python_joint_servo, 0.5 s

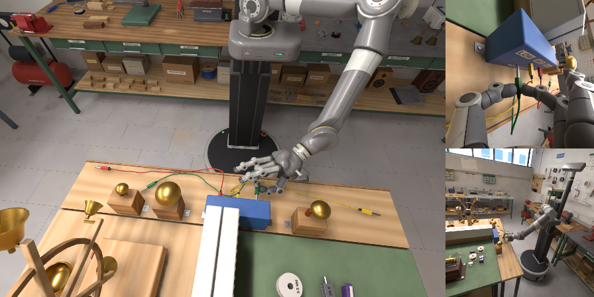R joints -61 75 -41 103 142 -32 2, 642 25 67, 49 -72 -50, -15 -63 76, 7, tips 0 -18 158, 30 95 177, 0 12 160, -30 95 176. Torso joints 908. Base. Camera 999 -61 760, -60 -6 -80, -8 100 -1
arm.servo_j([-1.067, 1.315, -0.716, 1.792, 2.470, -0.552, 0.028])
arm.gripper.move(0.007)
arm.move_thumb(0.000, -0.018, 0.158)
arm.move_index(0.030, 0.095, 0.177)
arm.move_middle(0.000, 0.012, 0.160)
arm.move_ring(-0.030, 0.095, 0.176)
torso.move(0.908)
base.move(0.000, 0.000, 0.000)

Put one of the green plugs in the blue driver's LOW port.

arm.servo_j([-1.041, 1.318, -0.711, 1.758, 2.473, -0.567, 0.017])
arm.gripper.move(0.000)
arm.move_thumb(0.000, -0.013, 0.155)
arm.move_index(0.030, 0.094, 0.177)
arm.move_middle(0.000, 0.004, 0.156)
arm.move_ring(-0.030, 0.094, 0.176)
